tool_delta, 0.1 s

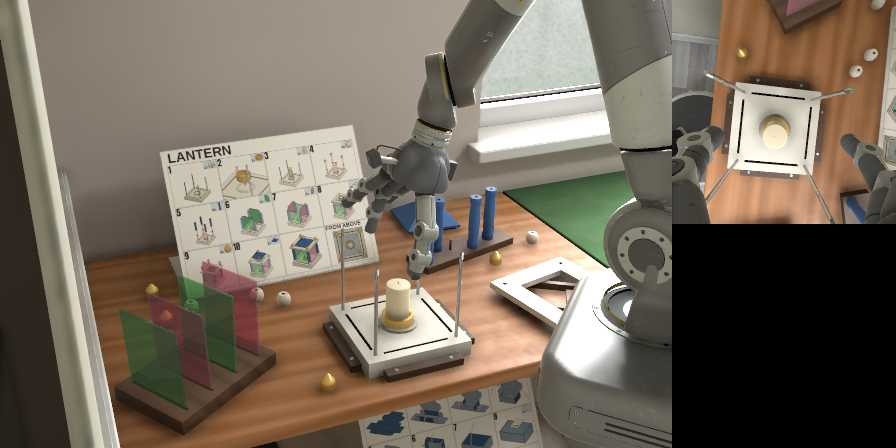R 89 611 1177, -30 95 -9, -40 -4 91, 130, tips 0 -79 176, 30 125 157, 0 75 178, -30 124 157. Base. Camera 793, 0 44 90, 100 1 0

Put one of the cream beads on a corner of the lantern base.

R519516482497497513484t500507500i500499500m500488500r500500500
